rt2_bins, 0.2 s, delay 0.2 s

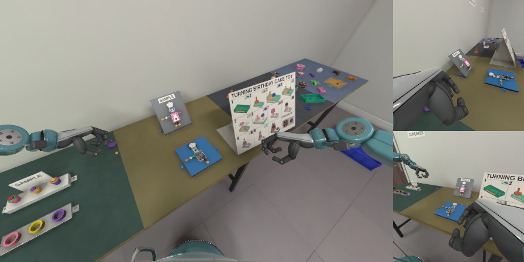R 400 -250 174, -37 53 -77, 82 57 0, 5, tips 18 32 106, 18 61 108, 6 43 74. L 440 333 172, -10 -57 -82, -98 18 0, 6, tips 18 -32 106, 18 -62 108, 7 -43 74. Base. Head 0 48. Camera 138 1 604, 67 0 -74, 0 -100 0

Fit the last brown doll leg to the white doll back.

0 128 128 128 128 128 128 241 128 128 128 128 128 128 128 128 128 128 128 128 128 128 128 240 128 128 128 128 128 128 128 128 128 141 111 127 128 128
